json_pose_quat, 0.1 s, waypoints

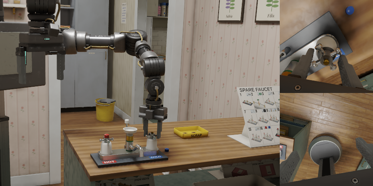R 600 -156 397, 0 0 -100, 0 -100 0, 110. L 547 415 97, 1 0 -100, 96 28 1, 48. Base. Camera 1433 -717 550, -64 75 -19, 76 65 4
{"right": {"position": [0.600, -0.156, 0.397], "rotation": [0.000, 1.000, 0.000, 0.000], "gripper": 0.110}, "left": {"position": [0.547, 0.415, 0.097], "rotation": [0.003, 0.599, 0.801, 0.002], "gripper": 0.048}, "base": [0.000, 0.000, 0.000]}

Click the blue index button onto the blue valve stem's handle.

{"right": {"position": [0.599, -0.157, 0.397]}, "left": {"position": [0.547, 0.418, 0.125], "rotation": [0.002, 0.597, 0.802, 0.000]}}
